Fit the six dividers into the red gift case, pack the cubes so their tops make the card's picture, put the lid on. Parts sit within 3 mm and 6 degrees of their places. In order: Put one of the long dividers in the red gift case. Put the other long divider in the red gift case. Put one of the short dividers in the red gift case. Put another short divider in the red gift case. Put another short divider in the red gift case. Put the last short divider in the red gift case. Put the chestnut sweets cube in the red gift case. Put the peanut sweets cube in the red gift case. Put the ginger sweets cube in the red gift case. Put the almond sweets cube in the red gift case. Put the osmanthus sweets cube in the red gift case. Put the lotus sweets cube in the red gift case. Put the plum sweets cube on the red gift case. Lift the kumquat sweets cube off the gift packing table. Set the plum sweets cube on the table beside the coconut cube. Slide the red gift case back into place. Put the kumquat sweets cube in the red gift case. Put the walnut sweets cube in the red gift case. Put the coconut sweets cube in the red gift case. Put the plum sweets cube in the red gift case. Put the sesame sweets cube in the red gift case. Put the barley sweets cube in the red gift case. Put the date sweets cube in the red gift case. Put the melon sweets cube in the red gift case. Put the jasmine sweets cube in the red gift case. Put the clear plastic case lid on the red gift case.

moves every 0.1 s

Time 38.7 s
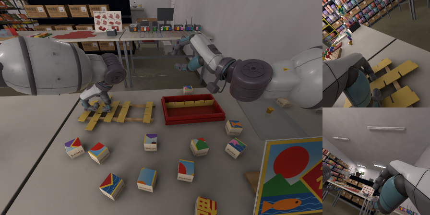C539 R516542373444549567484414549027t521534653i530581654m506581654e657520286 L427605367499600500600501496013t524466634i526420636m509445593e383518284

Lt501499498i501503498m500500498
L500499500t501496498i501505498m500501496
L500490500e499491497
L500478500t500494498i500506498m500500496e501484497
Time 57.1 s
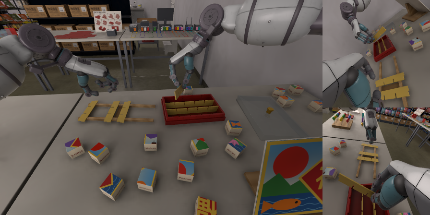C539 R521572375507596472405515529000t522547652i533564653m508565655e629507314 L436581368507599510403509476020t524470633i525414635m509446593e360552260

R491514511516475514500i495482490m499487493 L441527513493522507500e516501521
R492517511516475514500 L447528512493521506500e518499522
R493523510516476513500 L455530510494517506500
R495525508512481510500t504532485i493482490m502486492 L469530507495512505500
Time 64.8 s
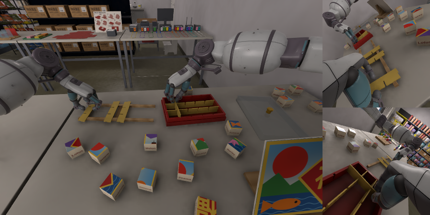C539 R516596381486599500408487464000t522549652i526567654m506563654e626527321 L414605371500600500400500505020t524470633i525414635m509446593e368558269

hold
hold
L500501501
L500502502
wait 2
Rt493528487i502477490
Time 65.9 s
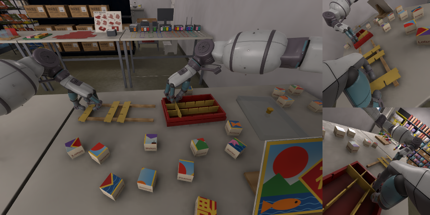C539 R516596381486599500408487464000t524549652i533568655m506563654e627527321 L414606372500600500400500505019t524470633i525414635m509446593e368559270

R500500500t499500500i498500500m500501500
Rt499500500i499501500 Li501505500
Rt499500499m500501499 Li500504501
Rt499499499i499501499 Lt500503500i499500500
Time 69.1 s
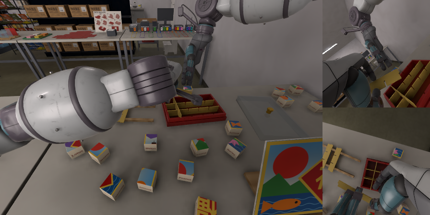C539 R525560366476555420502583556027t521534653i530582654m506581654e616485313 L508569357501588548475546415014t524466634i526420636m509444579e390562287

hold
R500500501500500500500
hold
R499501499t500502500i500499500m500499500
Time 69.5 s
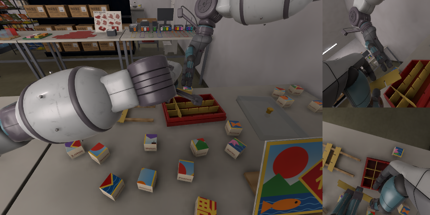C539 R525560365476555420502583556027t521534653i530582654m506581654e616485313 L508569357501588548475546415014t524466634i526420636m509444579e390562287

R498506494500499502500t500505500i500496500m500496500
R496512488500499503500i500496500
R495514484500499503500t500505500i500495500m500496500
R495512484t500504500i500495500m500496500
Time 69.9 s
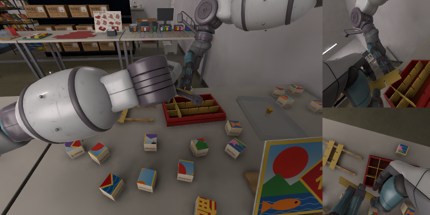C539 R523564361475554419499583556018t521539653i530577655m506577654e618486313 L508569357501588548475546415014t524466634i526420636m509444579e390562287

R496509486500500501500t500504500i500495500m500496500
R496507489t500504500i500495500m500496500
R498504494t500504500i500495500m500496500
R499502498t500504500i500495500m500496500
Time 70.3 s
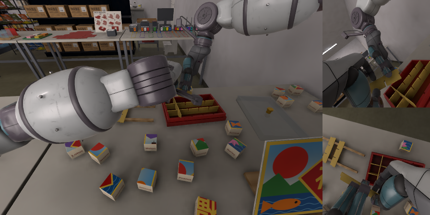C539 R522567357475554419499583556007t521544653i530571655m506572654e620487312 L508569357501588548475546415014t524466634i526420636m509444579e390562287

Rt500504500i500495500m500496500
Rt500504500i500495500m500496500
Rt499500500i500498500m500496500
Rt500506498i500495498m500499499
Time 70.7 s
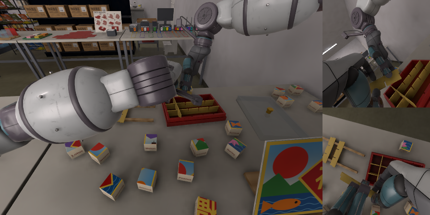C539 R522567357475554419499583556001t521546654i530567655m506567655e620487312 L508569357501588548475546415014t524466634i526420636m509444579e390562287

Rt502519493i499488495m500496497
Rt504531486i499481491m500492495
Rt505534484i499478489m501490495
Rt505532485
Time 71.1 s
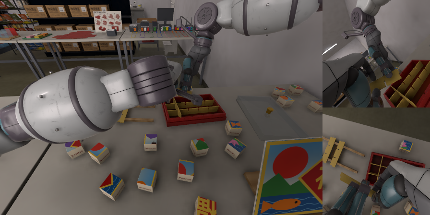C539 R522567357475554419499583556000t521549652i530566654m506567654e620487312 L508569357501588548475546415014t524466634i526420636m509444579e390562287

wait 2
Lt500498499i501503498
L500499500t500501500i500501500
Li500499500
Lt500501500
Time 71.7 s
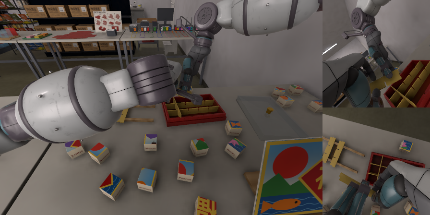C539 R522567357475554419499583556000t522549652i531566654m507568654e620487312 L508569357501588548475546415015t524467634i526420636m509444579e390562287

Lt500501500i500498500
L500499499t500503500i499496500m500501503
L500491495t500504500i499495500m500502508
L499483490500501501500t500502500m500502509
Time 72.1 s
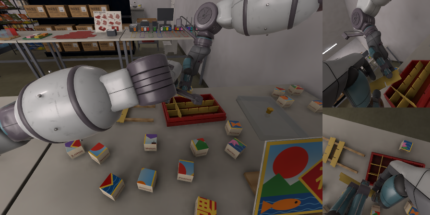C539 R522567357475554419499583556000t522549652i531566654m507568654e620487312 L508568356501588547475546415019t524470634i525416636m509445582e390562287

L494477487499505502500m500501509
R500500500501499501500 L486479489497510503500e477481488
R500502503505493503500 L472495500493518505500m500499504e462485474
R500504506509486505500 L463514510491526507500e453491463
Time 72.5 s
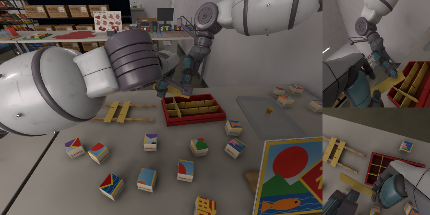C539 R522567357477555420495581558000t522549652i531566654m507568654e620488312 L503561353502590544461541417020t524470634i525414636m509446592e382555283

R500505510513480508500 L456525517489530507500
R500506513515476511500 L455527518489531507500
R502505513515475512500 L457526518490531506500
R503505513515475512500t503531486i498475488 L460525518490530506500
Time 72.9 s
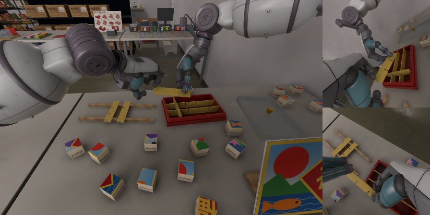C539 R523570362492568427466567566000t524550652i531569655m507564652e623492313 L486571358507596528426524437020t524470634i525414635m509445593e368552270

R503504512515475512500m500495497 L460526518490529506500
R502504512515475512500m500492496 L460526519490529507500
R503505512515475512500 L459528519490530507500
R503506512516474512500 L459528518489531508500
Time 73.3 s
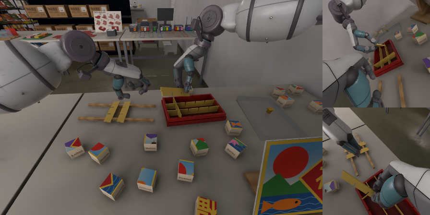C539 R524572368503582443434545560000t522550652i530567654m507567653e627499313 L470582365506599513405510470020t524470634i525414636m509445593e369554271

R504507512516474512500 L463531516490529507500
R504506512516473512500 L469532514491525507500
R504506512516473513500 L479532509494517505500e518503516
R505506511516473513500 L490527504
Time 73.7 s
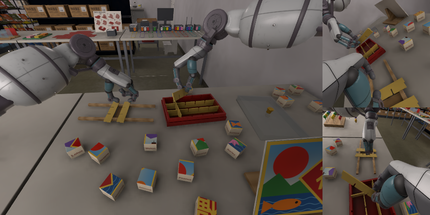C539 R526575374506594465409520537000t522550652i530567654m507567653e631507312 L457594369501600500400501503020t524470634i525414636m509445593e377557279

R505506511516474512500 L497518501
R505505511516474512500 L500509500
R505510512515474512500 L500502500500500501500
R506517512515474512500
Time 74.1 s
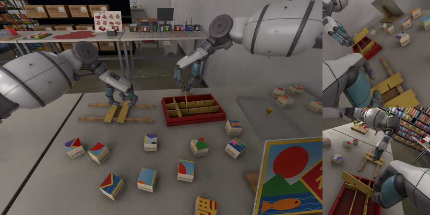C539 R528578379498599488400498504000t522550652i530567654m507567653e635515312 L457598370500600500400500505020t524470634i525414636m509445593e378558279

R505522509511481509500
R502523505506490504500
R500516501502497501500
R499507500
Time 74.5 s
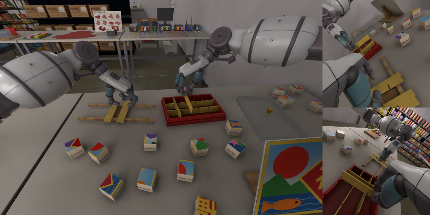C539 R528586382491600498402491485000t522550652i530567654m507567653e635521312 L457598370499600500400499505020t524470634i525414636m509445593e378558279

hold
R500500500
hold
R500501500 L499501500
R501502500500499501500 L499503500
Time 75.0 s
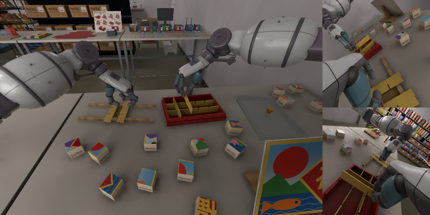C539 R528586382491600498402491485000t522550652i530567654m507567653e635521312 L456599370499600500400499505020t524470634i525414636m509445593e378558279

R502502500500498503500 L500505500
R502502501499497503500 L500506500
R501503500499498502500 L500506500
R500503500500499501500 L499506500
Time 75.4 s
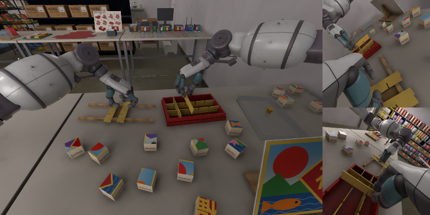C539 R529587382488599497402487482000t522550652i530567654m507567653e635523313 L456601370499600500400499505020t524470634i525414636m509445593e378560279

R500504499 L500506500
R500504500 L500505500
R500505500
R500505500
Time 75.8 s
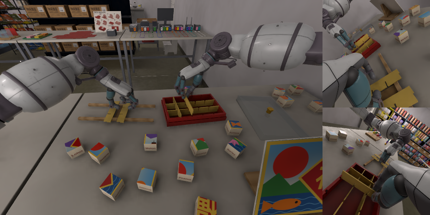C539 R529589382487599497402487482000t522550652i530567654m507567653e636523313 L456603370499600500400499505020t524470634i525414636m509445593e378561279

R500505500
R500506500
R500506500
R500505500
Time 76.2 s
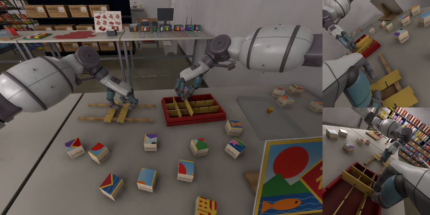C539 R529591382487599497402487482000t522550652i530567654m507567653e635524313 L456603370499600500400499505020t524470634i525414636m509445593e378561279

hold
hold
hold
L500501500
Rt502530487 L500503500
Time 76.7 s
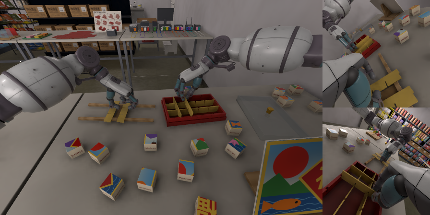C539 R529592382487599497402487482000t522550652i530567654m507567653e635524313 L456603370499600500400499505020t524470634i525414636m509445593e378561279

R499501500 L501505499499499500500
R499504500500499500500 L501506499
R500506500 L500505500
R500506500501500501500 L500504500
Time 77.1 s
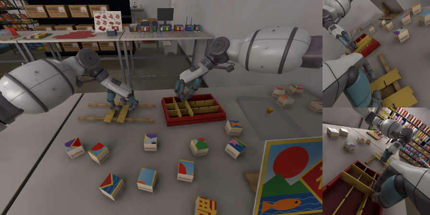C539 R529593382487599497403487482000t522550653i530566654m507567654e635525313 L456605370499600499400499504020t524470634i525414636m509445593e378562278

R500506499 L500503500
R500506499502500500500
R500507500
R500507500
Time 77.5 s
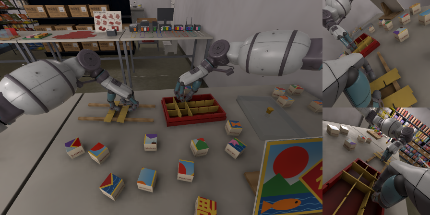C539 R529596382487599499403487482000t522550653i530567654m507567654e636525313 L456606370499600499400499504020t524470634i525414636m509445593e378562278

R501506500
hold
Lt500499500
hold
hold
